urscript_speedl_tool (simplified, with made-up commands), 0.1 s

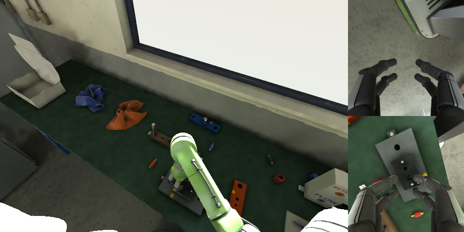R 38 707 235, 3 100 -7, -78 -2 -62, 33, tips 18 -25 146, 18 24 145, -18 24 146, -18 -24 145. L -363 1074 -130, 1 95 -31, 78 -20 -60, 39, tips 18 28 147, 18 -28 146, -18 -28 146, -18 28 147. Base. Head 0 50. Camera 1648, 0 77 64, 100 0 0

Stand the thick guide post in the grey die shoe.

right: speedl(in_tool([-0.043, -0.010, -0.039, -0.08, 0.13, 0.77]), a=5)
right: rq_move(229)
right: set_thumb([0.000, -0.175, 0.062])
right: set_index([0.000, 0.251, 0.100])
right: set_middle([0.000, 0.252, 0.101])
right: set_ring([0.000, -0.251, 0.100])
left: speedl(in_tool([0.000, 0.000, 0.000, 0.00, 0.00, 0.00]), a=5)
left: rq_move(174)
left: set_thumb([0.000, 0.000, 0.000])
left: set_index([0.000, 0.000, 0.000])
left: set_middle([0.000, 0.000, 0.000])
left: set_ring([0.000, 0.000, 0.000])
set_base([0.000, 0.000, 0.00])
set_head([0.00, 0.00])
